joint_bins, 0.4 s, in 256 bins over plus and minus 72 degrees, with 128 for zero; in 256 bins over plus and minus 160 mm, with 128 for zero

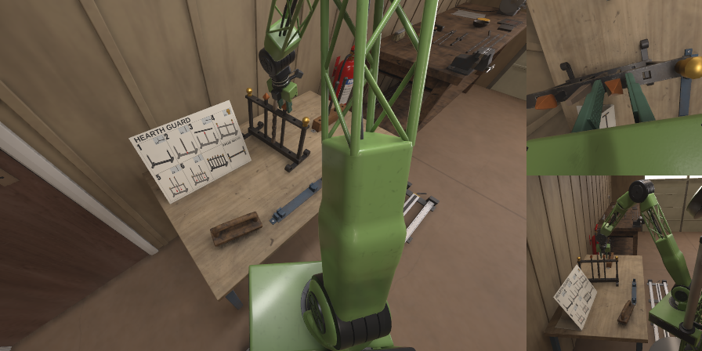R joints -9 25 117 -30 31 82, 761 51 993, 22 -23 -95, -74 -67 -1, 36. Torso joints 573. Base. Camera 15 190 1488, 62 -4 -78, -6 -100 0

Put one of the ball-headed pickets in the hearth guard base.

127 120 121 139 143 116 95 128 128 128 128
